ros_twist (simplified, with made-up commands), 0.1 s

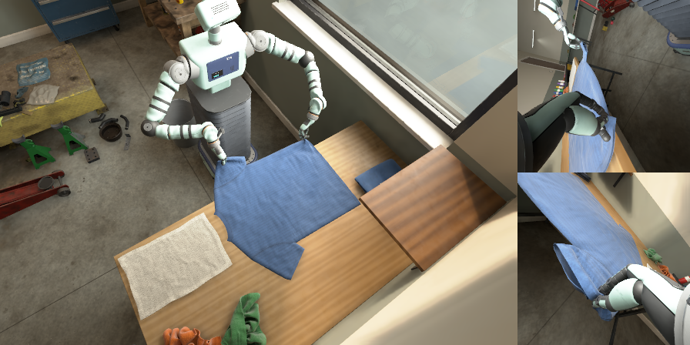R 424 -216 36, 0 0 -100, 100 0 0, 0, tips 13 33 106, 18 45 106, 4 44 106. L 528 279 34, 43 0 -90, -1 100 0, 0, tips 15 -53 97, 16 -61 104, 5 -26 98. Base. Camera 1174 -497 1342, -40 28 -88, 53 85 3

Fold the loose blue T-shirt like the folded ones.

right_twist: {linear: {x: 0.021, y: 0.001, z: -0.010}, angular: {x: 0.00, y: 0.00, z: 0.00}}
right_gripper: {position: 0.000}
right_thumb: {thumb_x: 0.000, thumb_y: 0.000, thumb_z: 0.000}
right_index: {index_x: 0.000, index_y: 0.000, index_z: 0.000}
right_middle: {middle_x: 0.000, middle_y: 0.000, middle_z: 0.000}
left_twist: {linear: {x: 0.021, y: 0.001, z: -0.013}, angular: {x: 0.00, y: 0.03, z: 0.00}}
left_gripper: {position: 0.000}
left_thumb: {thumb_x: 0.000, thumb_y: 0.000, thumb_z: 0.000}
left_index: {index_x: 0.000, index_y: 0.000, index_z: 0.000}
left_middle: {middle_x: 0.000, middle_y: 0.000, middle_z: 0.000}
cmd_vel: {linear: {x: 0.005, y: 0.000}, angular: {z: 0.00}}
